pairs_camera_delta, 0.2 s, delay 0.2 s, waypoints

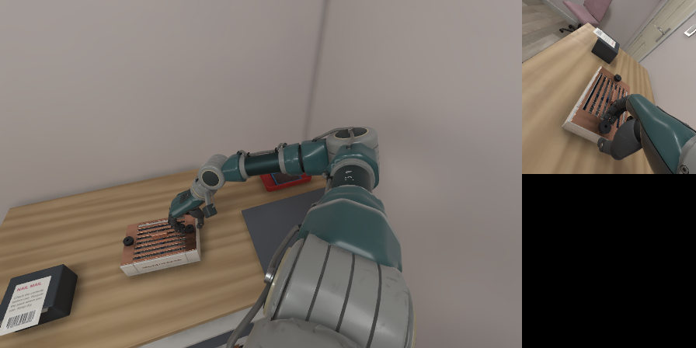R -210 155 716, 2 72 70, -99 11 -9, 34, tips 15 22 124, 23 71 125, 7 72 126, -10 41 66, -21 39 59. Base. Head -64 44. Camera 691, 0 -72 -69

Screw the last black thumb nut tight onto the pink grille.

position x=-1 y=+1 z=+0 rotation rx=-0.8 ry=-29.8 rz=-28.6 grip=+1 thumb thumb_x=-1 thumb_y=+0 thumb_z=+0 index index_x=+0 index_y=+0 index_z=+0 middle middle_x=+0 middle_y=+0 middle_z=+0 ring ring_x=+0 ring_y=+0 ring_z=+0 little little_x=+0 little_y=+0 little_z=+0 | base forward=+0 left=+0 turn_left=+0.0
